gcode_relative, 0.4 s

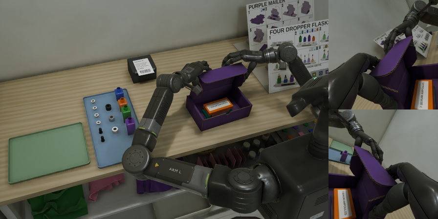R 574 -68 983, 14 54 -83, 49 69 53, 94, tips 16 -8 124, 21 101 125, 4 101 126, -12 101 121, -28 101 104. L 574 80 982, 15 -54 -83, -50 68 -53, 95, tips 16 8 124, 20 -101 125, 4 -101 125, -13 -101 122, -28 -101 104. Base. Camera -247 601 1838, 62 -27 -73, -38 -93 2

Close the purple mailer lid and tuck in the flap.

T1 G91 G1 X-18.7 Y4.2 Z-9.5 A-8.1 B-12.7 C0.8 S91.4
T1 M100 (thumb) -1.1 1.8 0.0
T1 M100 (index) -0.3 0.2 1.2
T2 G91 G1 X-18.1 Y-3.8 Z-9.8 A7.8 B-12.1 C-0.5 S91.8
T2 M100 (thumb) -1.1 -0.6 0.0
